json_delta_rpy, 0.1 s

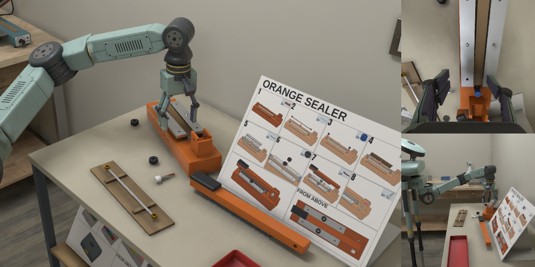R 732 -159 945, 0 0 -100, 93 -38 1, 77. Base. Camera -86 -970 1630, 63 56 -53, 68 -73 3

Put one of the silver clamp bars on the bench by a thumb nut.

{"arm": {"position": {"x": -0.3, "y": 0.2, "z": 0.7}, "rotation": {"roll": 0.1, "pitch": -0.2, "yaw": -0.2}, "grip": 0.33}}
